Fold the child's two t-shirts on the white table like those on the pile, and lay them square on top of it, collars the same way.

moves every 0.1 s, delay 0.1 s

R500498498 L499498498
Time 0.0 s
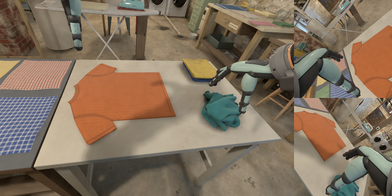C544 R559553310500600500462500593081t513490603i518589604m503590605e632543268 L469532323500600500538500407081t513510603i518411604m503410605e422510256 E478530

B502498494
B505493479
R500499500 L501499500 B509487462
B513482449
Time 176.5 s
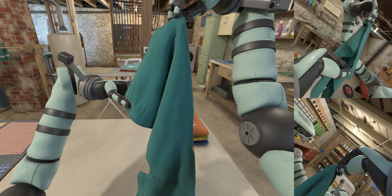C524 R517495312437571469436430469000t514536605i518548605m505544607e557538293 L495531308549515414413502451000t514468605i519457606m505459606e439578285 E497509

R499498501500506499500 L490485502509495501500
R499499502501506499500 L491485502509495502500
R499499502501506499500 L490485502510495502500
R499498501500506499500 L490484502510495501500e497485502
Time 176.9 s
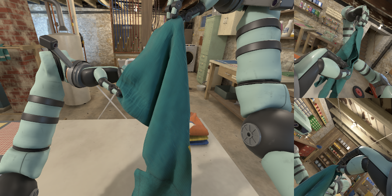C524 R516495313436572475433431474000t514536605i518548605m505544607e559539293 L491525309554528421417507445000t514468605i519457606m505459606e435571286 E497509

R499498502500506499500 L491483502510494501500e499485502
R499499502501507499500 L492483502511494502500
R499499501501507499500 L493483502511494502500
R499498502500506499500 L494483502511494502500
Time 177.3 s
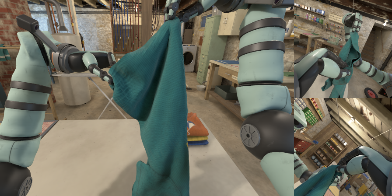C524 R516495315435574482429432480000t514536605i518548605m505544607e559540293 L487519312560542432421515440000t514468605i519457606m505459606e434564287 E497509

R499498502500506499500 L494483502511493503500
R499499502500506499500 L495483502510491503500
R499499502500506499500 L496483502510491503500
R500498502501506500500 L496483502510491503500
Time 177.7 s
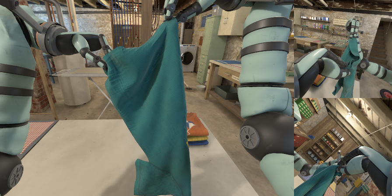C524 R515495317435575488427433487000t514536605i518548605m505544607e559541293 L485513314565554447428521434000t514468605i519457606m505459606e432557287 E497509

R500498502501505500500 L496483502510491504500
R500499502500505500500 L496483502510491504500e502486500
R500498501500506499500 L496483502510491503500e504488500
R500498502500506499500 L497484502510491503500
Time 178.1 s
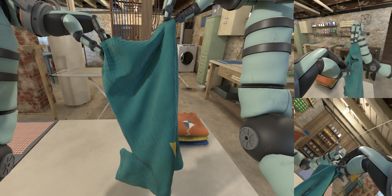C524 R515495319434575494425434493000t514536605i518548605m505544607e559542294 L483506316568565465436528429000t514468605i519457606m505459606e432551287 E497509

R500498502500505500500 L497484502510491503500
R500499501500505500500 L497484501510491503500
R500499501500506500500 L497484501510491504500
R500499502500506500500 L497485501510491504500
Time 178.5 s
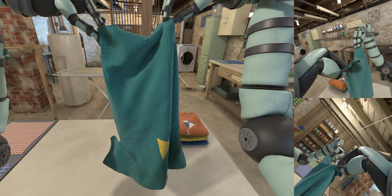C524 R515495320434575499425434500000t514536605i518548605m505544606e559543294 L482500318567572485444536425000t514468605i519457606m505459606e432545286 E497509

R500499502500505499500 L498485501510491503500
R500498501500505499500 L498486501509492503500
R501498501500505500500e496502500 L498486501509492503500
R501498501500505500500 L499487501509492502500
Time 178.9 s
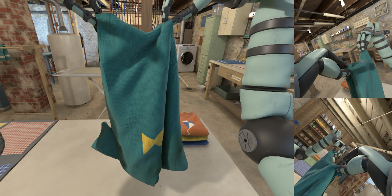C524 R515495322435576504424435506000t514536605i518548605m505544606e559543294 L480494320564577504452544424000t514468605i519457606m505459605e432541285 E497509

R500498501501504499500 L500488500508493502500e509495501
R501499501501504499500 L499488500508493503500
R501499500500505500500 L499489500508493503500
R501498500500505500500 L500489500507493503500
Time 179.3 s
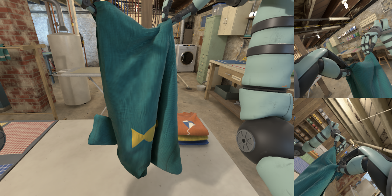C524 R515495323436576509424435511000t514536605i518548605m505544606e558544294 L480489322560578520458552425000t514468605i519457606m505460605e434538285 E497509

R500498500500504500500 L500489499507494502500
R500498500500503500500 L500491499506495502500
L500494499504497501500
R501499499
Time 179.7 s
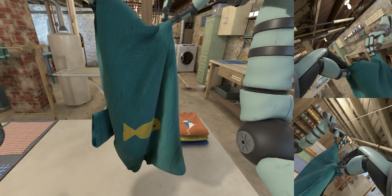C524 R515495324437576512425435515000t514536605i518548605m505544606e558544294 L479485322555577532463557427000t514468605i519457606m505460605e435536285 E497509

hold
hold
hold
R500498498
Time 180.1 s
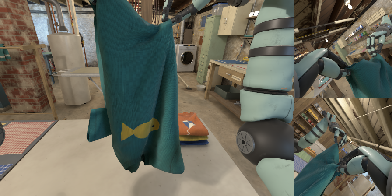C524 R515495324437576512425435515000t514536605i518548605m505544606e559544294 L479485323555577533463558427000t514468605i519457606m505460605e435537285 E497509

hold
hold
hold
hold
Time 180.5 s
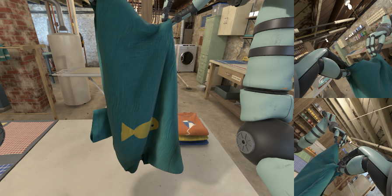C524 R515495324437576512425435515000t514536605i518548605m505544606e559544294 L479485323555577533463558427000t514468605i519457606m505460605e435537285 E497509

hold
hold
R497505498500502499500
R493513499500504499500
